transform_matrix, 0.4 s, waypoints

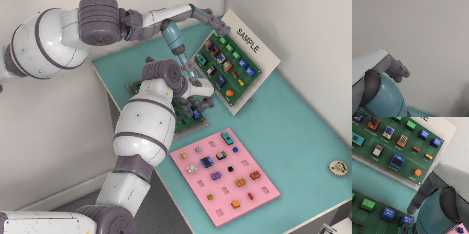R 836 -222 871, 2 1 -100, 86 -52 1, 8, tips 21 38 154, 23 78 154, 9 55 92. L 710 -326 1266, 21 -72 -66, -97 -10 -21, 119, tips 21 14 152, 30 -130 154, 6 -130 154. Base. Camera 35 -747 1988, 51 38 -77, 60 -80 0
right matrix: 0.516 0.856 0.020 0.836 0.856 -0.516 0.012 -0.222 0.020 0.011 -1.000 0.871; gripper: 0.008; thumb: 0.021 0.038 0.154; index: 0.023 0.078 0.154; middle: 0.009 0.055 0.092
left matrix: -0.085 -0.973 0.214 0.710 -0.686 -0.099 -0.721 -0.326 0.722 -0.208 -0.659 1.266; gripper: 0.119; thumb: 0.021 0.014 0.152; index: 0.030 -0.130 0.154; middle: 0.006 -0.130 0.154
base: 0.000 0.000 0.000

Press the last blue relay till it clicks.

right matrix: 0.503 0.864 0.029 0.817 0.863 -0.504 0.025 -0.216 0.036 0.012 -0.999 0.879; thumb: 0.021 0.037 0.153; middle: 0.008 0.055 0.093
left matrix: -0.085 -0.973 0.214 0.709 -0.686 -0.099 -0.721 -0.326 0.722 -0.208 -0.659 1.266; thumb: 0.021 0.013 0.152
